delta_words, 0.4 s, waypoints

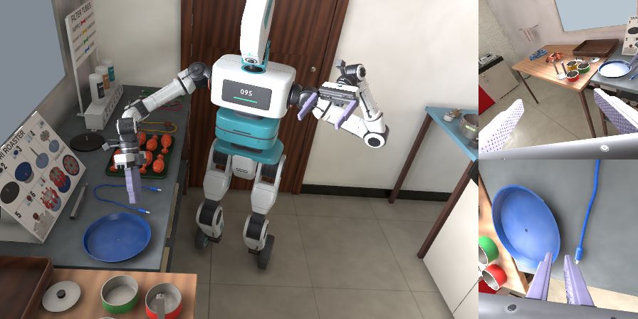R -281 899 974, 17 85 -50, 32 43 84, 21. L 321 565 1059, -55 38 -74, -74 19 65, 128. Base. Camera 1793, 6 58 81, 100 -10 0

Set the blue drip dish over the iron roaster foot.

R right 12 down 48 near 29 L right 0 B500500500
